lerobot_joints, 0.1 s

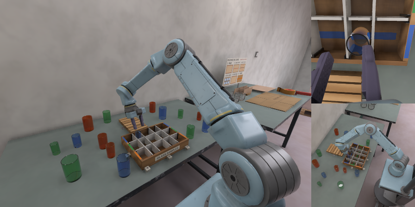R joints 15 52 33 87 -51 84 -11, 578 27 101, -33 -7 -94, -21 98 0, 40. Torso joints 520. Base. Camera -4 315 476, 76 -54 -35, -58 -82 1
{"j1.pos": 15.4, "j2.pos": 51.5, "j3.pos": 32.6, "j4.pos": 86.9, "j5.pos": -51.1, "j6.pos": 83.8, "j7.pos": -11.0, "grip.pos": 55, "t1.pos": 519.6, "forward.pos": 0.0, "left.pos": 0.0, "turn_left.pos": 0.0}

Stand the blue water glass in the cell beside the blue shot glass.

{"j1.pos": 16.9, "j2.pos": 51.0, "j3.pos": 31.4, "j4.pos": 82.4, "j5.pos": -54.4, "j6.pos": 89.1, "j7.pos": -22.8, "grip.pos": 97, "t1.pos": 519.5, "forward.pos": 0.0, "left.pos": 0.0, "turn_left.pos": 0.0}
